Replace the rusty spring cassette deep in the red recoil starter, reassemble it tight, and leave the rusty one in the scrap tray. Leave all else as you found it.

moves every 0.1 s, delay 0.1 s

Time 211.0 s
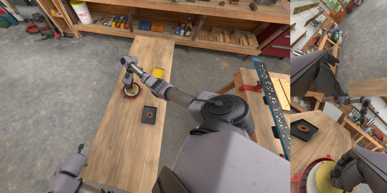C565 R470679359499600500460500408023t515528625i522566626m505565625r489540566l473538560e523620319 L400663214496597477597509521096t515512623i526395624m505394625r484394622l460398603e480647174

Rt502521493i499489497m500492496
R500499500500502500500t502518494i499490497r500500497l500500497
R500499500500514500500t502520493i499489496m500491496r500500497l500500498
R500499500500528500500t502517494i499490497m500493497l500500498
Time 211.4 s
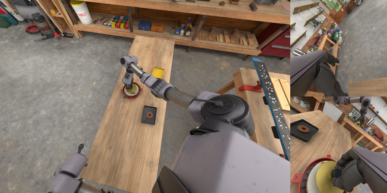C565 R470679359500600500457500410020t515529624i522565625m505564625r489540563l473538557e523620319 L400663214496597477597509521096t515512623i526395624m505394625r484394622l460398603e480647174

R500500500500541500500t502514496i499492498m500494498r500500497l500500498
R500500500500551500500t503517495i499491498m500493497r500500497l500500498
R500499500500555501500t503519494i499489497m500492497l500501498
R500500500500557501500t503521493i499488496m500490496r500501497l500501498
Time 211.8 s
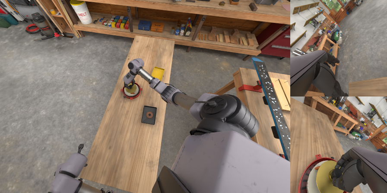C565 R470680359502600500412501453020t514530624i522565625m505564625r489540559l473538554e540630314 L400663214496597477597509521096t515512623i526395624m505394625r484394622l460398603e480647174

R500500501500556501500l500501498
R500500501501556501500l500501498
R500499501501557501500m500491496r500501499
R500499501501557500500
